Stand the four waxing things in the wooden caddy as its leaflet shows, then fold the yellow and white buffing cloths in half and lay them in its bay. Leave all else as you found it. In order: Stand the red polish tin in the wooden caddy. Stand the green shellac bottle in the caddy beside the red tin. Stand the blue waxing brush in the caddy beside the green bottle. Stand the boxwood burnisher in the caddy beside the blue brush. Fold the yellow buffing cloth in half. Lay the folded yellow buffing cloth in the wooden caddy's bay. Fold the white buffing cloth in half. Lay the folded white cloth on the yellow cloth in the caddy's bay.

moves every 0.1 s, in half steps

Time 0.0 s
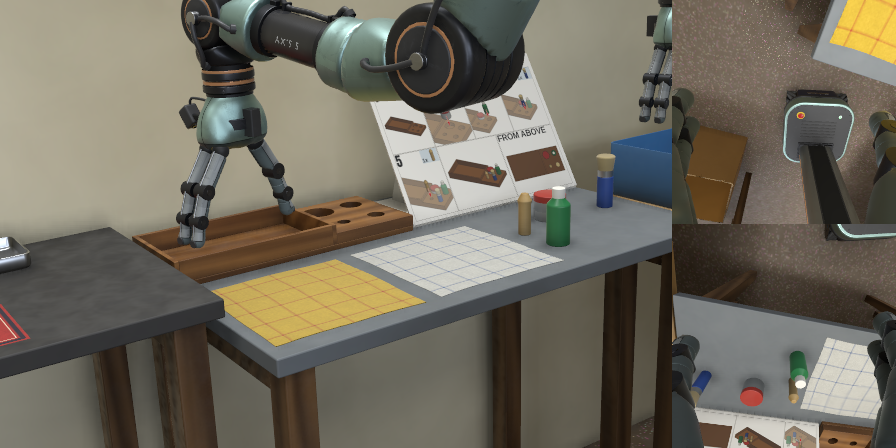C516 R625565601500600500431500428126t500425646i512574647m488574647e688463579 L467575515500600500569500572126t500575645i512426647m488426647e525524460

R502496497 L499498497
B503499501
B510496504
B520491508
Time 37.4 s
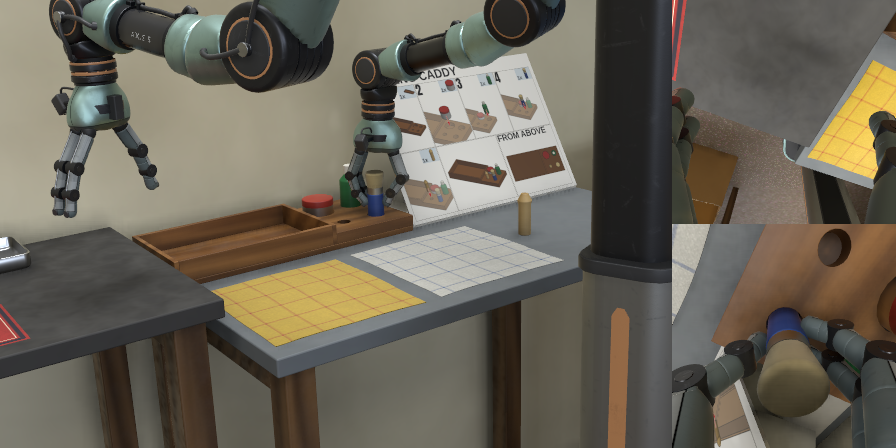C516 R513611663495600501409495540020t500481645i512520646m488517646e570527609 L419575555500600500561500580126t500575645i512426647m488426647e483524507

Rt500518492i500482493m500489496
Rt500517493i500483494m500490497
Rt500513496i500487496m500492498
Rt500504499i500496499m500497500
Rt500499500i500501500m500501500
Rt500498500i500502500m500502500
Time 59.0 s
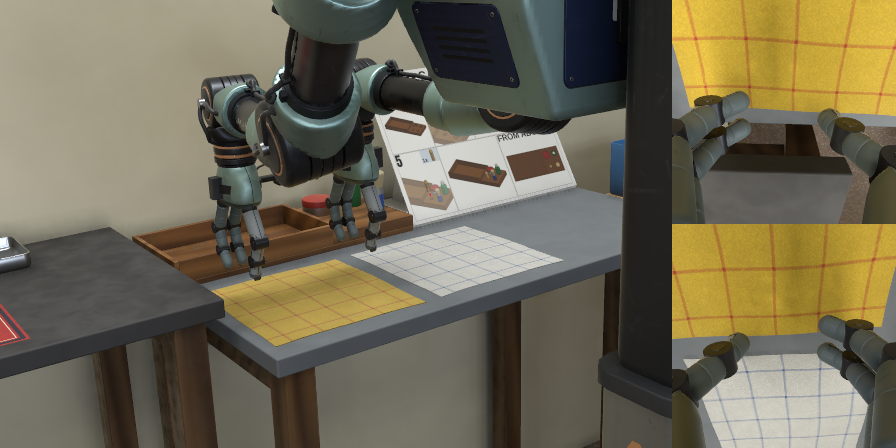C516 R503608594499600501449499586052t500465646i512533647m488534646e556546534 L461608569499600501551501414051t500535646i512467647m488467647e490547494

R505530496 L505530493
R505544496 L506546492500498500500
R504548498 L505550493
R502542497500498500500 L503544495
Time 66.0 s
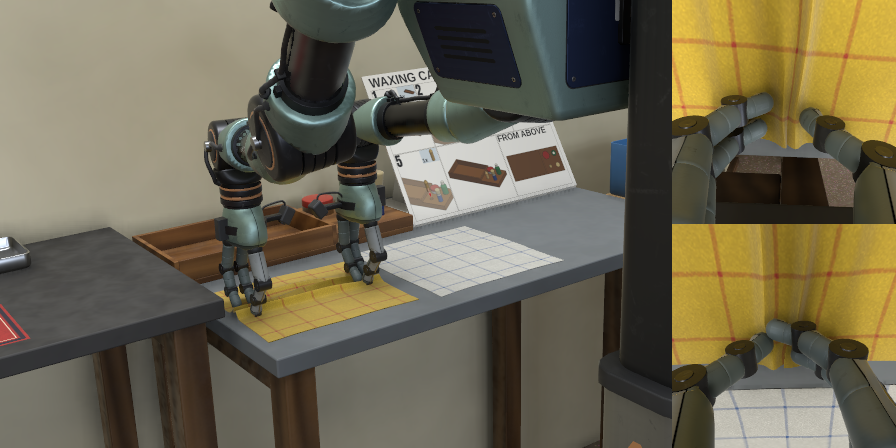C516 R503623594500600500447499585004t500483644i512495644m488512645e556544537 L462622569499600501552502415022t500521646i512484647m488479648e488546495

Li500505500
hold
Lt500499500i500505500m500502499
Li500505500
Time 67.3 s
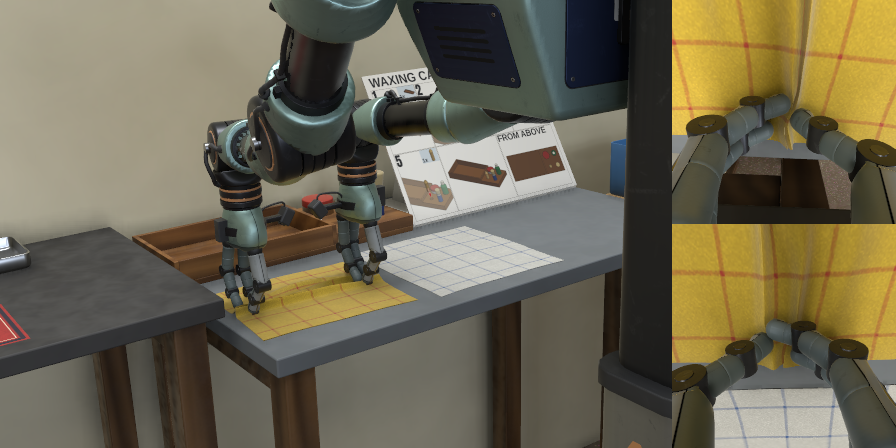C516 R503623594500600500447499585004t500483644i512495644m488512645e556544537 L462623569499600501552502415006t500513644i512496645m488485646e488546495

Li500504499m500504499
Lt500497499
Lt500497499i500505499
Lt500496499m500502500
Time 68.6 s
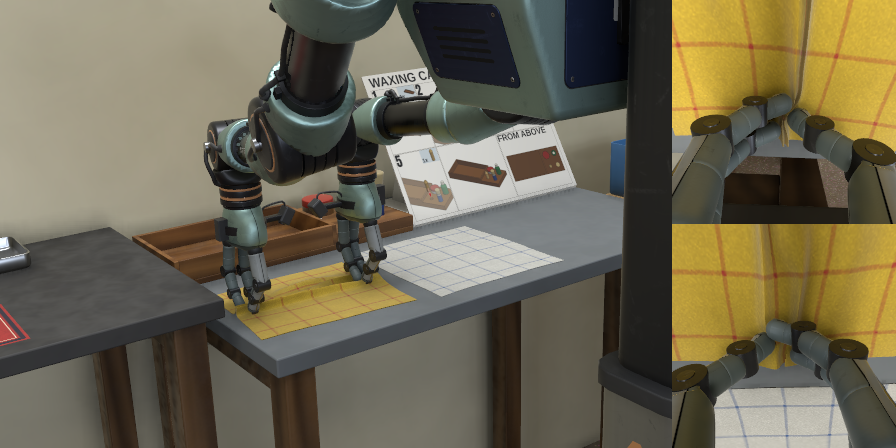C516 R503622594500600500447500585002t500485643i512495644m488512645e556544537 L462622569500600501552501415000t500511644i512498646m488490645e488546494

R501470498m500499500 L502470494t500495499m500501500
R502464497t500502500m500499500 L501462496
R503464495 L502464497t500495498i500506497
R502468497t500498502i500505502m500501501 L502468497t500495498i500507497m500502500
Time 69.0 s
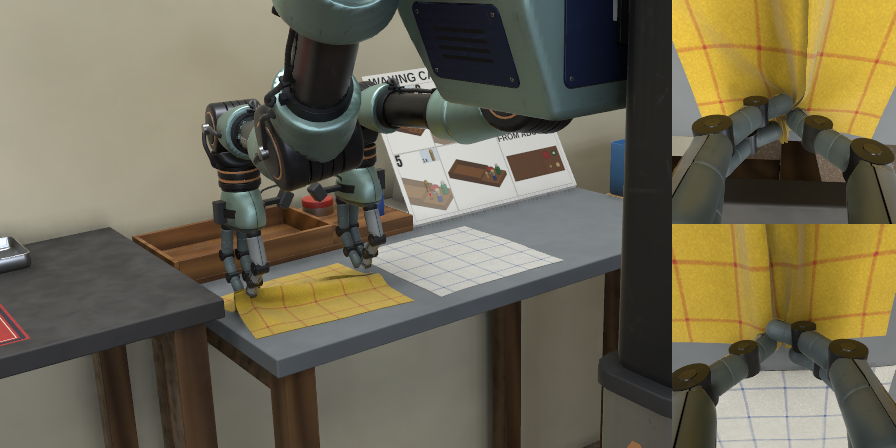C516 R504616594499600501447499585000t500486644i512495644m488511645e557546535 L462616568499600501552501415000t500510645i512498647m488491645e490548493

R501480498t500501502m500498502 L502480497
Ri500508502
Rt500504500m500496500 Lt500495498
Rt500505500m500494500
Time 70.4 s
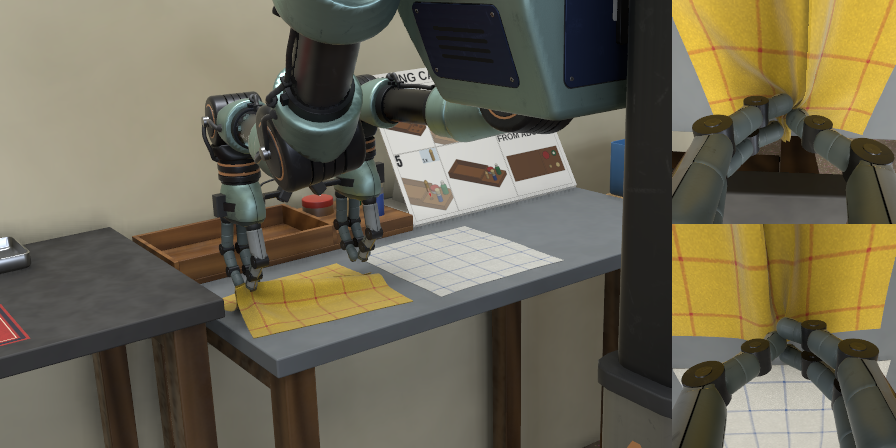C516 R503614594500600501447499585000t500493645i512503646m488503646e557546534 L462614568499600501552501415000t500510644i512498647m488493645e490548493

hold
hold
hold
L504496498
hold
hold
L499498497
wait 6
Rt500499500i500502500m500502500
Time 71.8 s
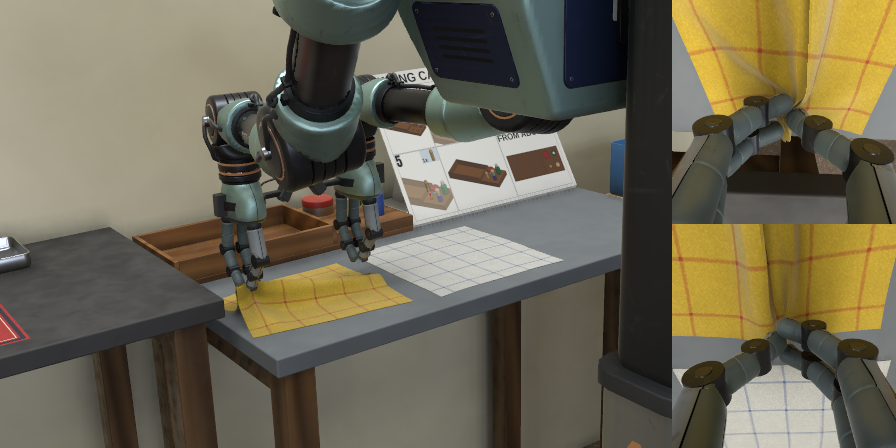C516 R503614594500600501447499585000t500493645i512503646m488503646e557546534 L462613568499600501552501415000t500510644i512498647m488493645e490548493

Rt500489501i500513501m500513501
Rt500479501i500524501m500524501
Rt500478500i500520500m500520500
Ri500517500m500517500
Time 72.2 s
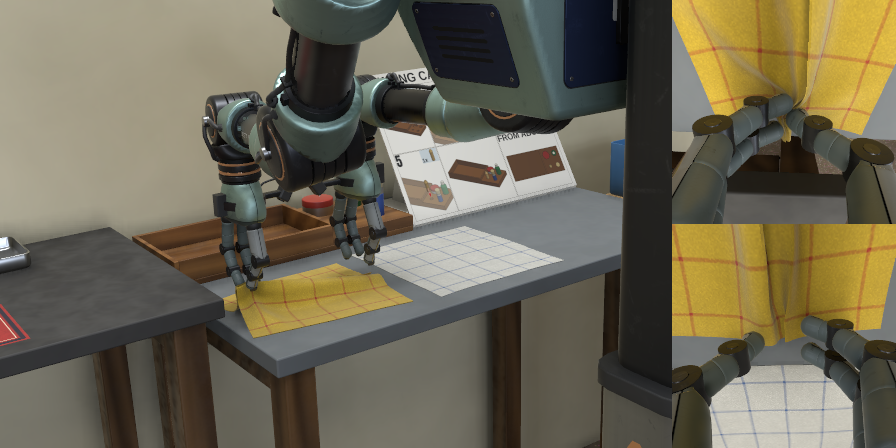C516 R503614594500600501447499585032t500474646i512523647m488523647e557546534 L462613568499600501552501415000t500510644i512498647m488493645e490548493

hold
Rm500506500
hold
hold
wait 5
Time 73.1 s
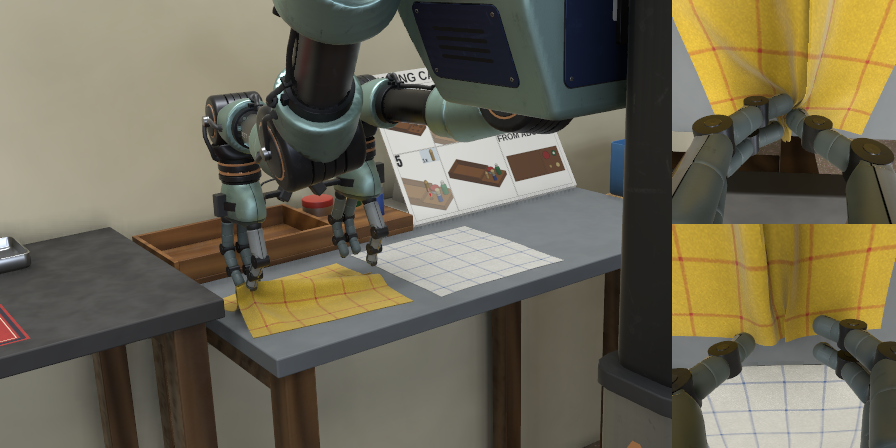C516 R503614594500600501447499585044t500469645i512529647m488530647e557546534 L462613568499600501552501415000t500510644i512498647m488493645e490548493

R501496491
R499496484500502500500
R500498483
hold
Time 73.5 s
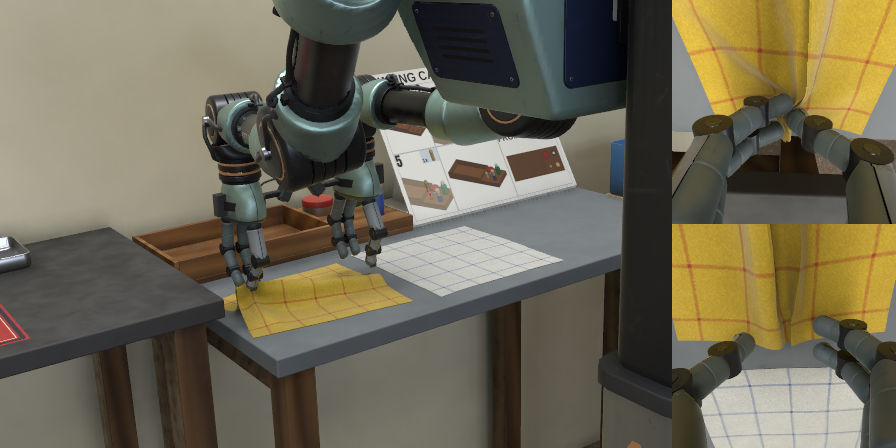C516 R503614592500600500448499585044t500469645i512529647m488530647e557548532 L462613568500600501552501415000t500510644i512498647m488493645e490548493

hold
hold
R501514498
R501528498
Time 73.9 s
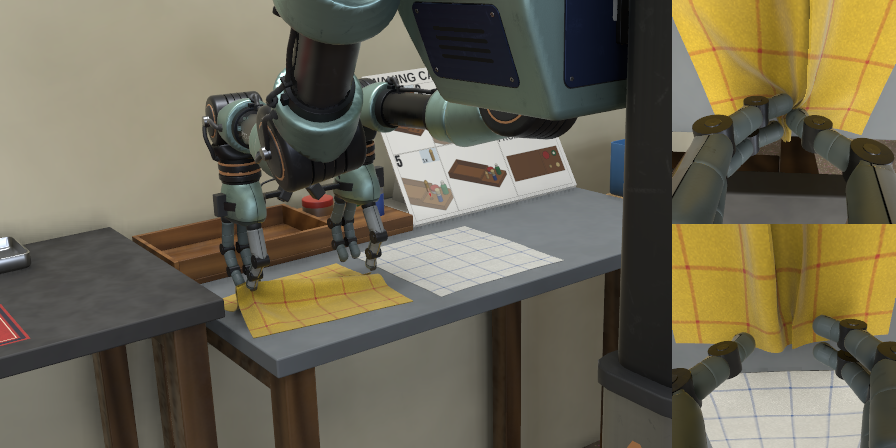C516 R503615592500600501448499585044t500469645i512529647m488530647e557548532 L462613568500600501552501415000t500510644i512498647m488493645e490548493

R502534497
R501530498
R502524497
R501514498
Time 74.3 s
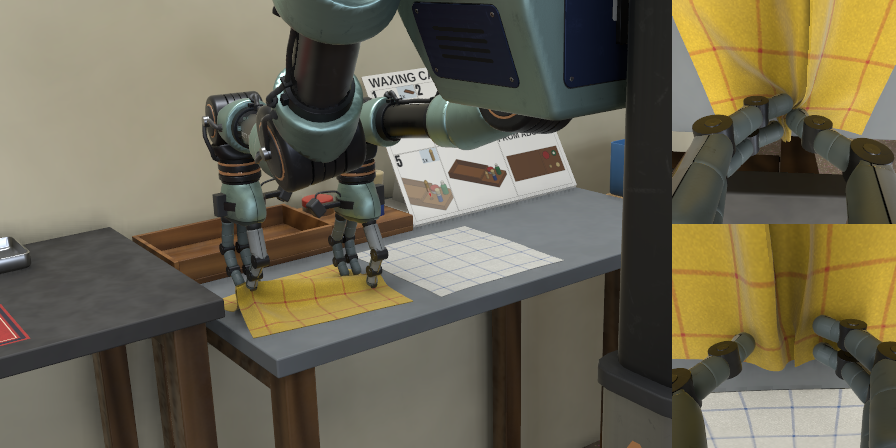C516 R503622592500600500448500585044t500469645i512529647m488530647e557546534 L462613568499600501552501415000t500510644i512498647m488493645e490548493

R501506498
Ri500501500
hold
Ri500502500m500501500
Rt500504500i500496500m500496500
Ri500495500m500495500
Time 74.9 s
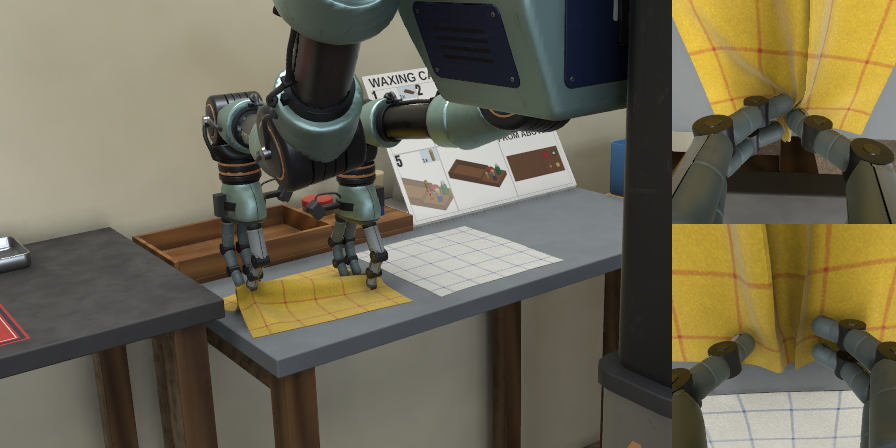C516 R503622592500600501448499585042t500470645i512528647m488529647e556546535 L462613568499600501552501415000t500510644i512498647m488493645e490548493

R502502497t500505500
Rt500505500i500495500m500495500
Rt500505500i500495500m500495500
Rt500505500i500495500
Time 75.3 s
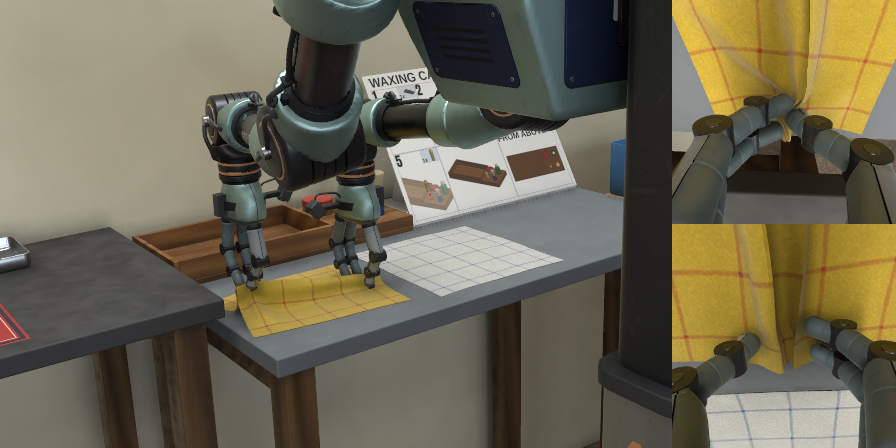C516 R503622592499600501448499585035t500473646i512523647m488527647e556546535 L462613568499600501552501415000t500510644i512498647m488493645e490548493

Rt500505500i500495500m500494500
Rt500505500i500495500
Rt500506500i500495500m500494500
Rt500506500i500495500m500498499
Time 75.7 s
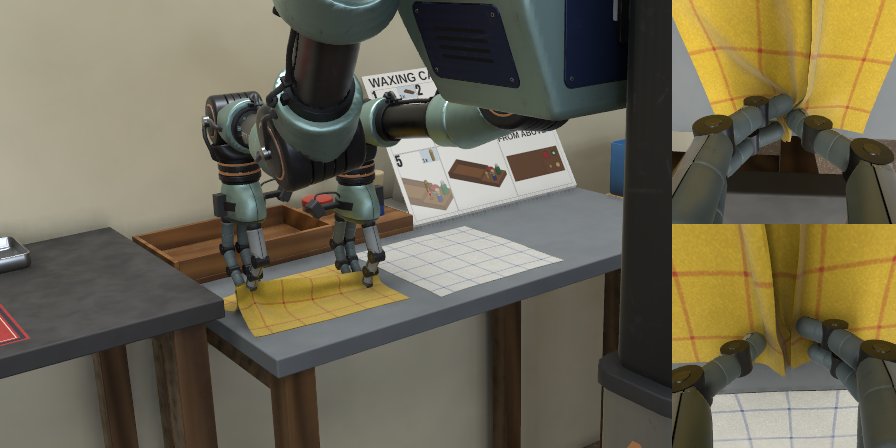C516 R503622592499600501448499585026t500478646i512516647m488526648e556546535 L462613568499600501552501415000t500510644i512498647m488493645e490548493

R505504493t500506500i500495500m500499499
Rt500506499i500495500
Rt500506500i500495500
Rt500501500i500495500
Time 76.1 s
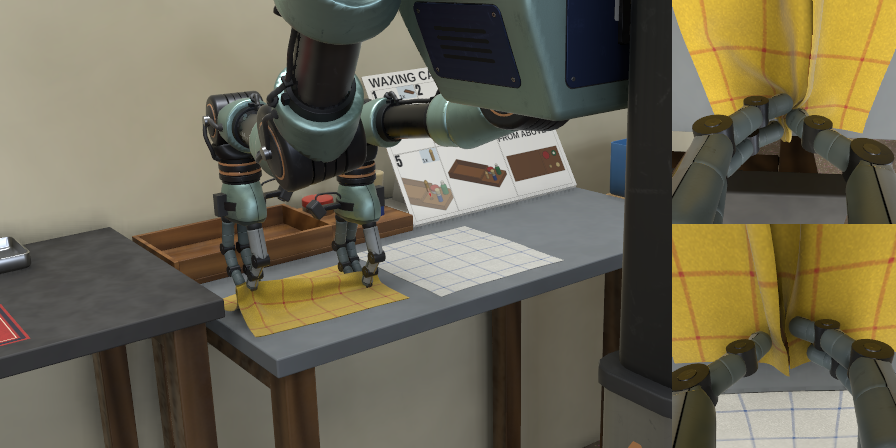C516 R503622592500600500448500585019t500482646i512511647m488525647e556546535 L462613568499600501552501415000t500510644i512498647m488493645e490548493

Ri500494500
Ri500494500
Ri500494499
Ri500493499
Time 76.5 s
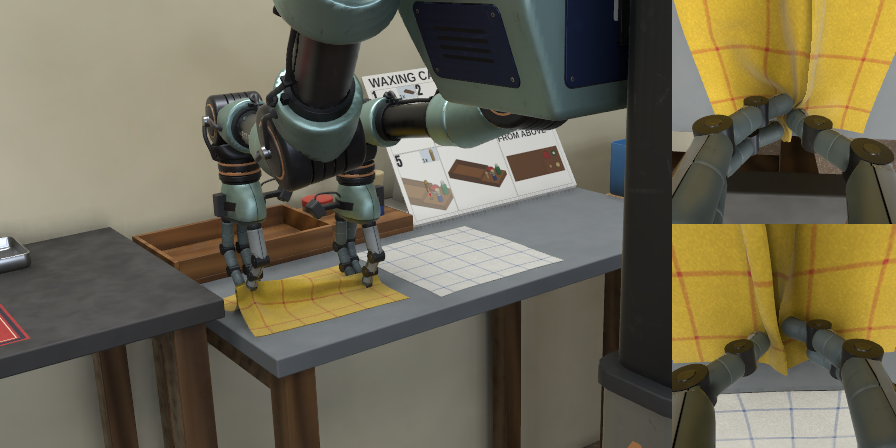C516 R503622592500600500448500585018t500481646i512507647m488525646e556545535 L462613568499600501552501415000t500510644i512498647m488493645e490548493

Ri500493499
Rt500504499i500498499m500498500
Rt500508497i500497498m500495499
Rt500510496i500496497m500494498
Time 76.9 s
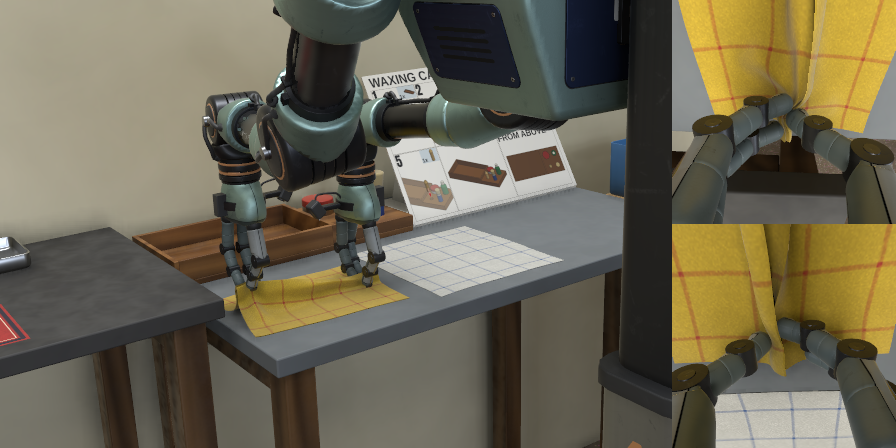C516 R503622592500600500448500585012t500484645i512502646m488523646e556546535 L462613568499600501552501415000t500510644i512498647m488493645e490548493

Rm500495499
Rt500506498
hold
hold
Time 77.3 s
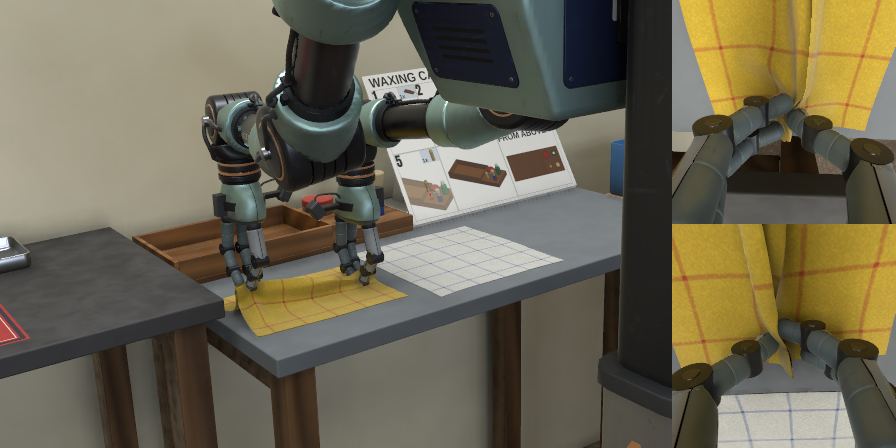C516 R503623592499600501448499585007t500488644i512502645m488520646e556546535 L462613568500600501552501415000t500510644i512498647m488493645e490548493

Rm500498500
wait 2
R503500495
hold
Rt500504499
hold
Ri500495499
Rm500498500 Li500508497
Rt500505498m500498499
R503500495m500498499 Lt500495498
Lm500501500
Rm500499500
Ri500494498 Lt500494498
hold
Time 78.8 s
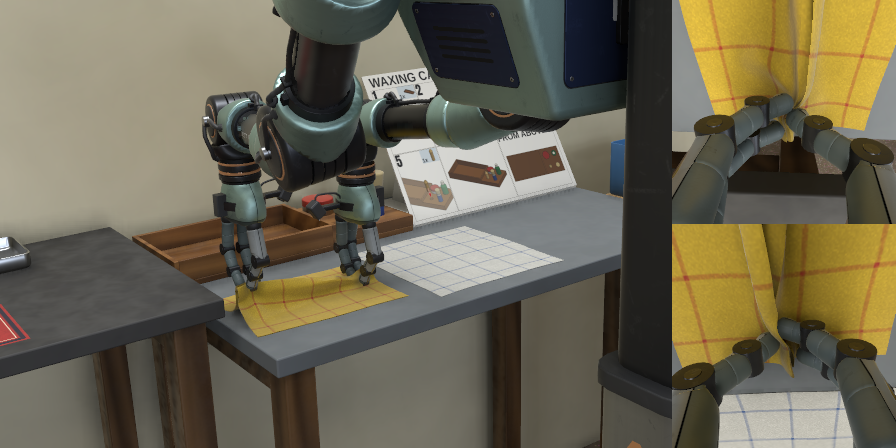C516 R503622592499600501448499586004t500488644i512502646m488517645e557546535 L462613568500600501552501415000t500510645i512498647m488493645e490548493

hold
hold
R503490495
R505478496 Lm500501500
R504468501500502500500 L502498501
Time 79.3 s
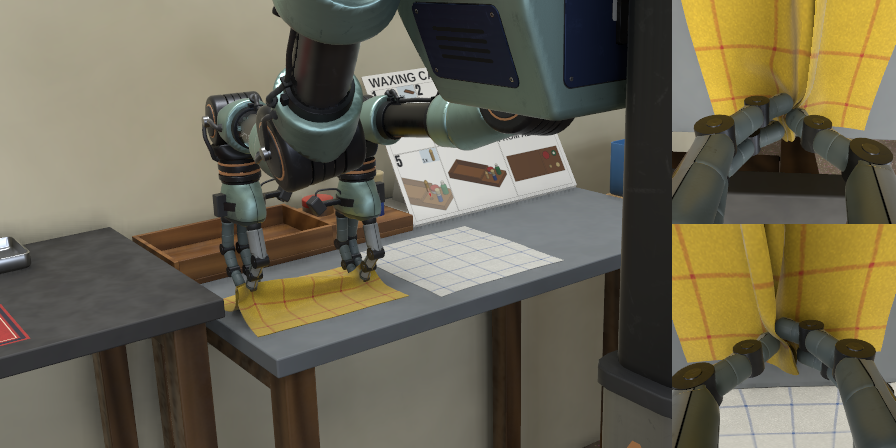C516 R503620592500600500448499586004t500488644i512501646m488517645e557547534 L462613568500600501552501415000t500510645i512498647m488493645e490548493

R504462508 L502498504500502500500
R505466511 L503498507
R507472512 L504498505
R505482506 L503498502
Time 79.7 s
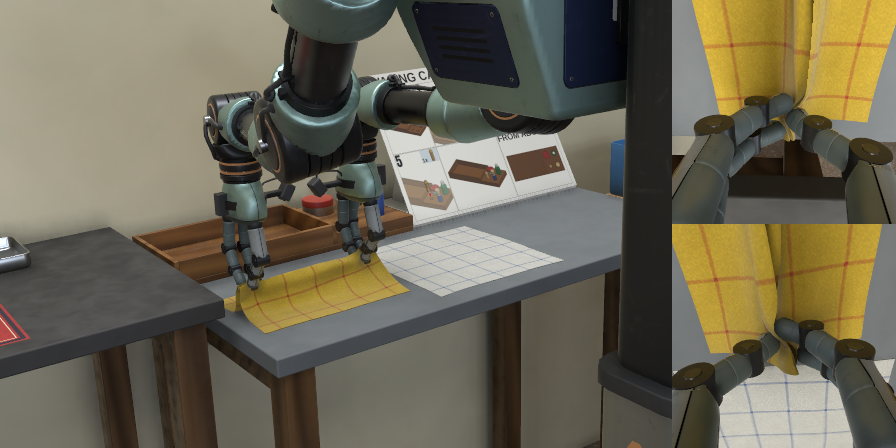C516 R504614594500600500449499586004t500488644i512501646m488517645e557547534 L463614570500600500552501414000t500510645i512498647m488494645e490546495

R502492501
hold
hold
hold
R500476500 L500478500501500498500
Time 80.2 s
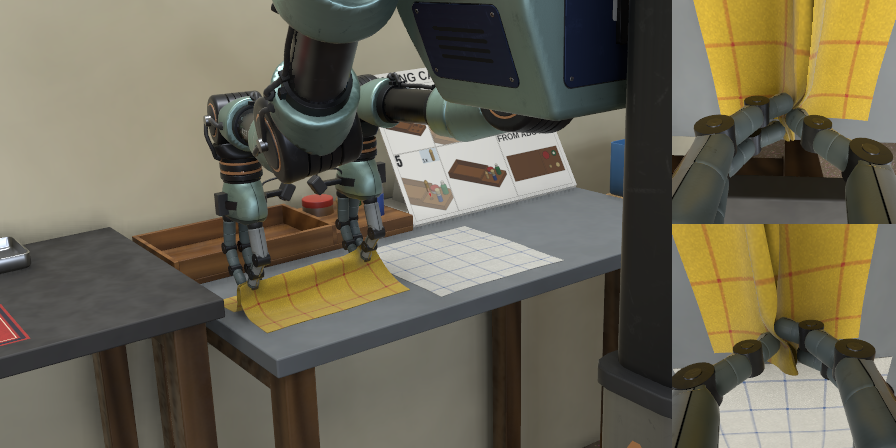C516 R504614595500600500449499586004t500488644i512501646m488517645e557546535 L463614570500600501552501414000t500510645i512498647m488494645e490546495

R499454502499500502500 L499456502
R497430505498500503500 L495430504502500497500
R498420506498500503500 L497418505
R497410508498500503500 L495410507502500497500
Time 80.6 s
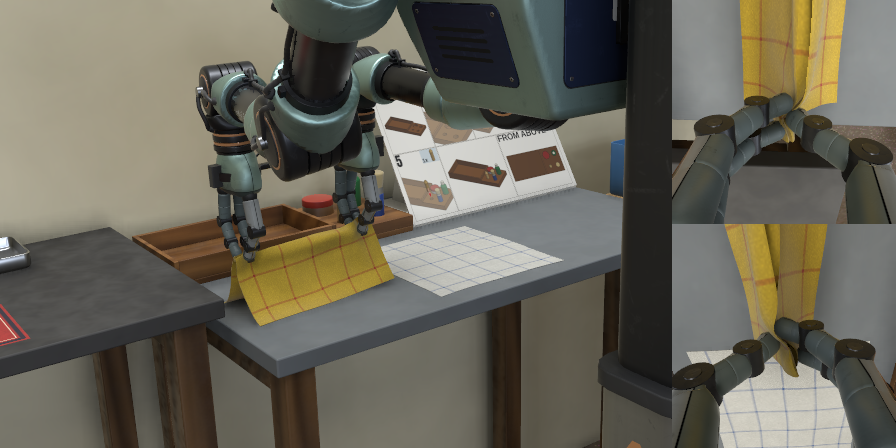C516 R503601596498600500449499586004t500488644i512501646m488517645e556545535 L462601571501600502552501414000t500510645i512498647m488494645e490545496

R498414506498500503500 L495414507501500496500
R498426506498500503500m500499500 L495428504502500497500
R498444503498500503500 L496442502502500497500
R499470502 L500470500
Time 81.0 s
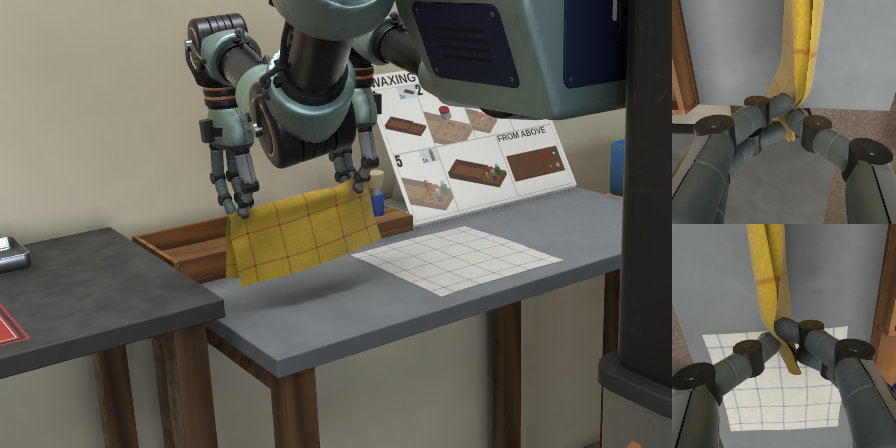C516 R502586597495600498449499586003t500488644i512501646m488516645e555542538 L461586573504600504552501414000t500510645i512498647m488494645e488542498

R501486498t500505499 L500486500
hold
hold
Rt500506498i500493497m500499500
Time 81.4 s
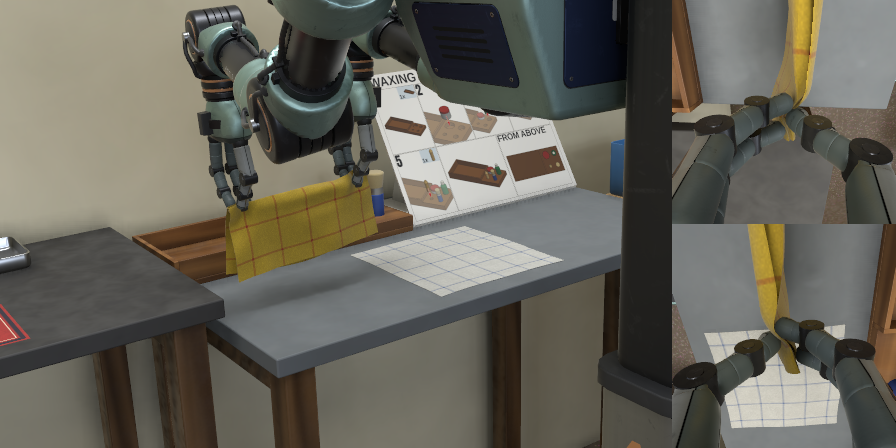C516 R502585598495600498449499586003t500489644i512502647m488516645e555542538 L461585573504600503552501414000t500510645i512498647m488494645e488542498

B502500500
R501498498 B510499501
B523498502
R499502504m500499500 B535498502
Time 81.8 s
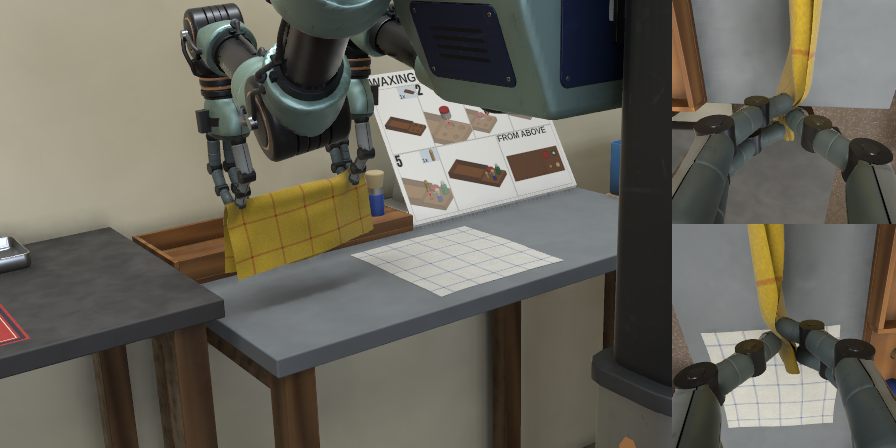C516 R501584599495600498449499586002t500489645i512502647m488515645e553542542 L460584574504600504552501414000t500510645i512498647m488494645e486541502

B545497503
B551497504
Ri500492497 B553496504
B551497503
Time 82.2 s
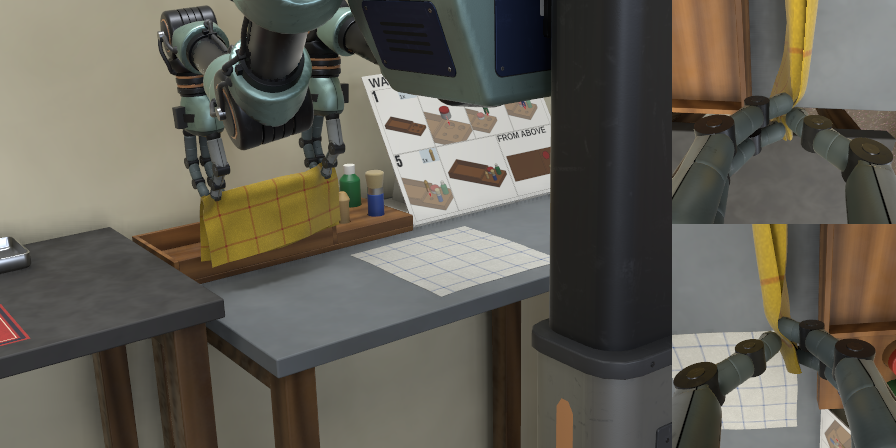C516 R490585617495600497448500585002t500489645i512502647m488515645e543541560 L449585592504600503553500415000t500510645i512498647m488494645e476541519

B547497503
Rt500506498 B538498503
Rm500499500 B528498502
B516499501
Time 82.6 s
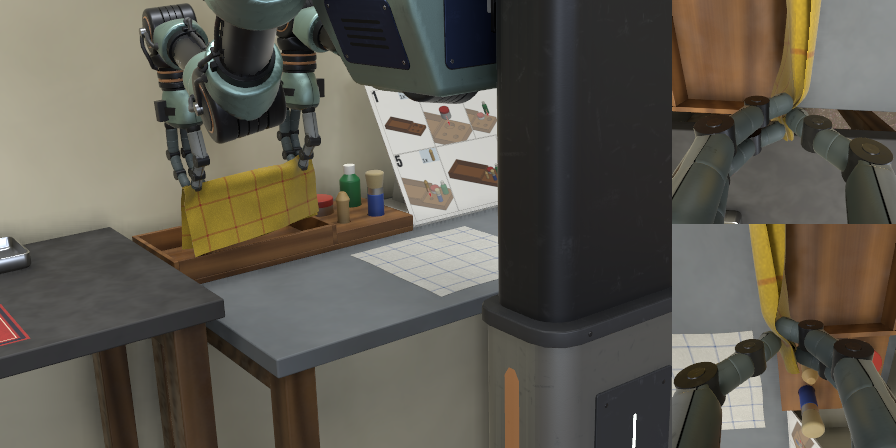C516 R480585633495600497447500585002t500489645i512502647m488515645e534542574 L439585608505600503553500415000t500510645i512498647m488494645e468542533

hold
hold
hold
hold
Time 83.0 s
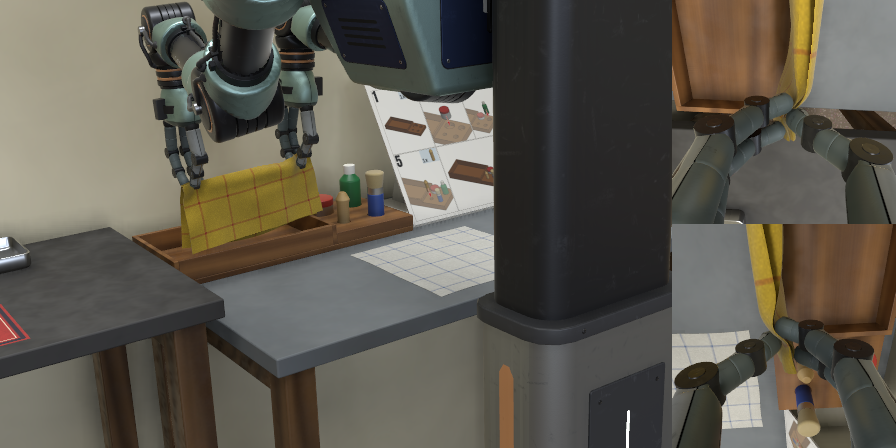C516 R480584633495600498447499585002t500489645i512502647m488515645e533542575 L439584608504600504553501415000t500510645i512498647m488494645e468542534

hold
hold
hold
hold
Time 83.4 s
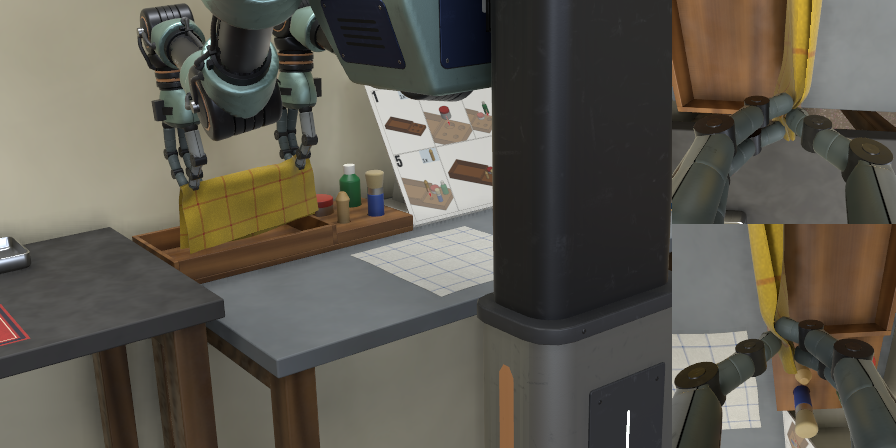C516 R479585634495600498447499585002t500489645i512502647m488515645e533542575 L438585609504600503553501415000t500510645i512498647m488494645e467541534

hold
hold
hold
hold
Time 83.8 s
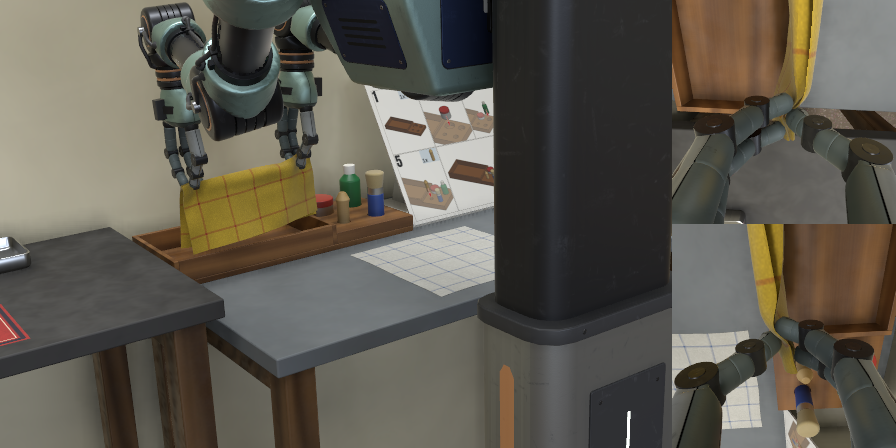C516 R480585634495600498447499585002t500489645i512502647m488515645e533542575 L439585608504600504553501415000t500510645i512498647m488494645e467542534

R493498514507500505500 L491498513507500505500
R482498529513500509500 L481498531513500509500
R473500547521500512500 L471498546520500514500
R465500558526500515500 L463500557526500515500
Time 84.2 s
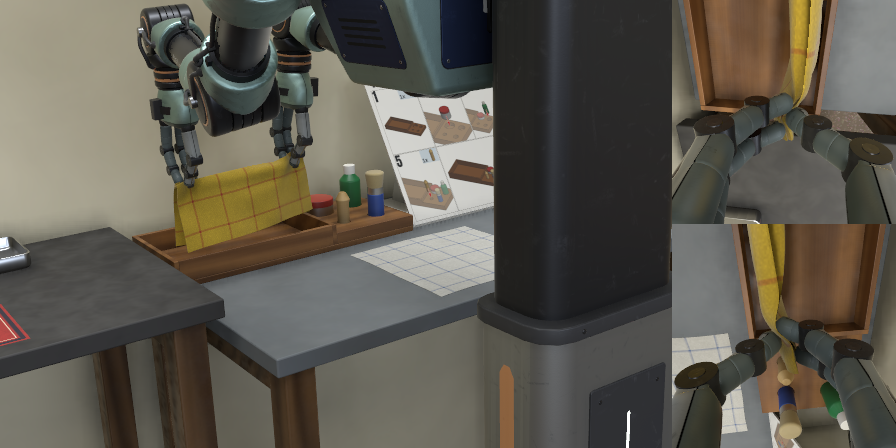C516 R476585640490599506448489584002t500489645i512502647m488514645e533540577 L435585615499599512553511416000t500510645i512498647m488494645e466540535

R463500562528500516500 L463500562528500516500
R463502562528500516500 L462502563529502518500
R465504558526500518500t500507498 L464502560526502518500
R469508552523500516500t500507497 L469508552525500517500
